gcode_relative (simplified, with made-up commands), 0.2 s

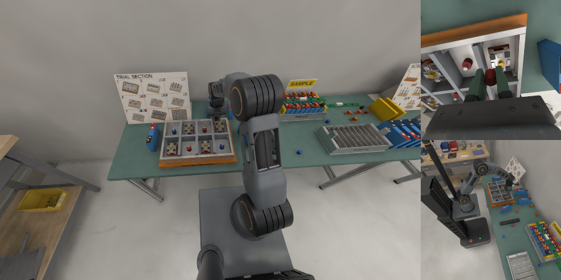R 553 80 136, 1 -1 -100, -2 -100 1, 21. Base. Head -5 56. Camera 11 160 718, 56 -5 -83, -9 -100 0

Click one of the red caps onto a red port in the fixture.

G91 G1 X-5.7 Y38.2 Z-10.7 A0.3 B-0.1 C4.1 S0.0
